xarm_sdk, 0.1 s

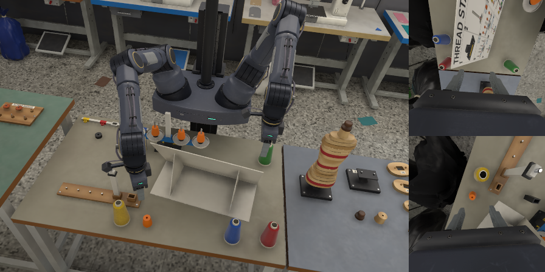R 649 -136 198, -1 0 -100, -88 -48 1, 57. L 471 269 316, 0 0 -100, -100 0 0, 60. Base. Camera 1260 121 1099, -71 -6 -70, -14 99 6
right.set_servo_cartesian([649.0, -136.2, 198.4, 179.5, 0.1, -61.2])
right.set_gripper_position(439)
left.set_servo_cartesian([470.8, 269.2, 315.8, 179.9, 0.3, -90.2])
left.set_gripper_position(463)
base.move(0.0, 0.0, 0.0)

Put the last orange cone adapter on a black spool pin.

right.set_servo_cartesian([660.6, -118.9, 151.6, 180.0, 0.1, -60.3])
left.set_servo_cartesian([470.8, 269.1, 315.7, 179.9, 0.2, -90.2])
base.move(-0.2, -0.2, 0.0)
